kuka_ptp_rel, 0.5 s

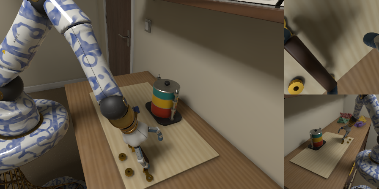R joints 18 33 -30 119 77 34 -47, 469 -273 81, 47 0 -88, 43 -87 23, 115, tips 0 -71 147, 50 29 147, -57 35 147. Torso joints 580. Base. Camera 242 -639 589, 39 74 -54, 90 -44 5

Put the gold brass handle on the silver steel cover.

PTP_REL {A1 -8.80, A2 -10.77, A3 -8.82, A4 -3.57, A5 -21.35, A6 5.24, A7 22.60}
GRIP(94.1)
SET_thumb({thumb_x 0.0, thumb_y 2.7, thumb_z 0.3})
SET_index({index_x -1.8, index_y -1.4, index_z -0.3})
SET_middle({middle_x 0.7, middle_y -3.0, middle_z 0.1})
